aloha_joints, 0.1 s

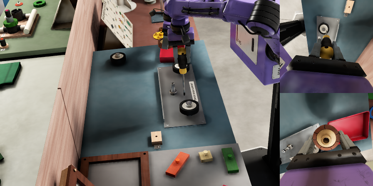R joints 142 106 46 139 36 120 19, 366 -371 124, 19 -7 -98, -42 -91 -1, 78. L joints 147 23 58 104 112 93 106, 417 56 277, 0 0 -100, 96 -28 0, 35. Torso joints 694. Base. Camera 819 1413 1123, -13 -81 -57, -97 23 -10
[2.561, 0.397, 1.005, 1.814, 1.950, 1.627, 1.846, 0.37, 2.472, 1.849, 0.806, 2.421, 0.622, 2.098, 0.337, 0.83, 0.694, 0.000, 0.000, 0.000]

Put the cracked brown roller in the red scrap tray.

[2.562, 0.397, 1.005, 1.814, 1.950, 1.629, 1.845, 0.26, 2.311, 2.086, 0.977, 2.453, 0.436, 2.225, 0.221, 0.73, 0.694, 0.000, 0.000, 0.000]
